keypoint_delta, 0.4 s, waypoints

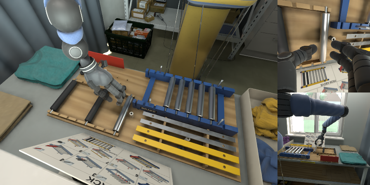R -108 525 345, 35 93 -12, 88 -37 -29, 33, tips 0 -28 177, 15 27 178, -15 27 178. Base. Camera 653, 0 81 59, 100 0 0

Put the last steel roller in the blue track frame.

R534586489502498497494502500t500500500i500500500m500500500 B500500500
